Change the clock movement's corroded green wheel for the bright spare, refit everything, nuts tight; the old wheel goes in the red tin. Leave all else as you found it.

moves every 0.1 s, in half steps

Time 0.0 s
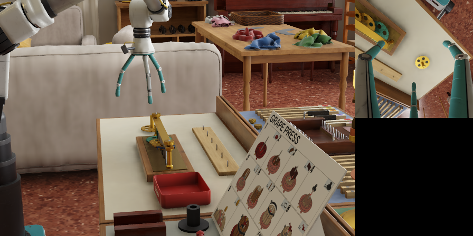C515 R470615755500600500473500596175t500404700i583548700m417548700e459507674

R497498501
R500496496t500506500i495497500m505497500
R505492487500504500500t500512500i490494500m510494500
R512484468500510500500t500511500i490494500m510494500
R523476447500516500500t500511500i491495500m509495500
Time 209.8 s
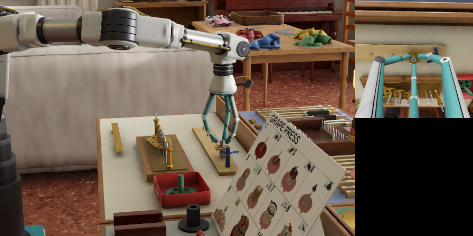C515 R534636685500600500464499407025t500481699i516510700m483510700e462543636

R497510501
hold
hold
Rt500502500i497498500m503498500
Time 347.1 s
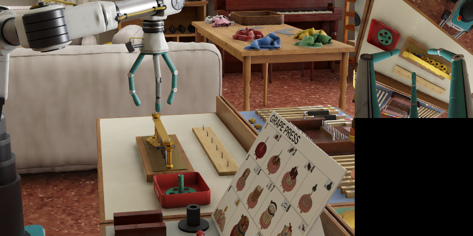C515 R483599657500600500483500598089t500449699i544526699m456525699e425537591

hold
R492488505
hold
hold
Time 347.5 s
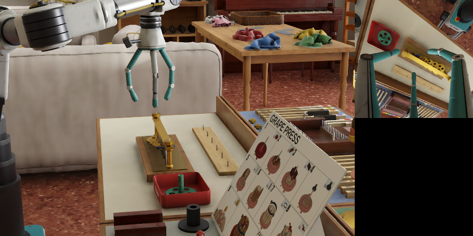C515 R482597658500600500483500598089t500449699i544526699m456525699e425536591

hold
hold
hold
hold
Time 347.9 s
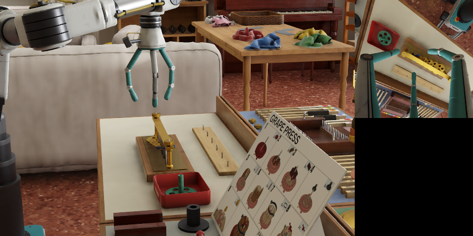C515 R481597658499600500483500598089t500449699i544526699m456525699e425536591

hold
hold
hold
hold
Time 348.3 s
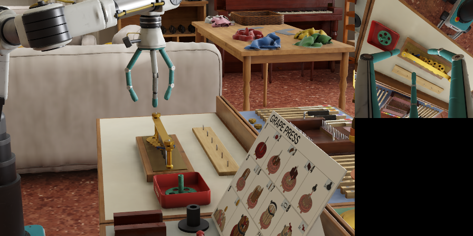C515 R481597658499600500483500598089t500449699i544526699m456525699e425536591

done
